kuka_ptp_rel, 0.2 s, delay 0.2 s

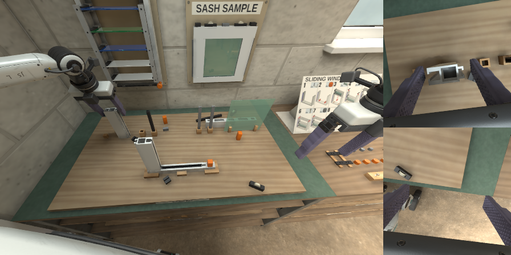R joints 107 63 -99 105 99 -94 27, 441 -329 231, 0 0 -100, 24 -97 0, 128. L joints 108 66 -113 90 -94 70 -140, 548 440 183, 29 8 -95, 25 -97 -1, 78. Torso joints 359. Base. Head 10 46. Camera 149 14 569, 69 12 -72, 18 -98 0

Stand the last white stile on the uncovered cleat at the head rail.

L: PTP_REL {A1 0.03, A2 -0.03, A3 0.01, A4 -0.03, A5 0.02, A6 0.08, A7 -0.02}
L: GRIP(38.4)
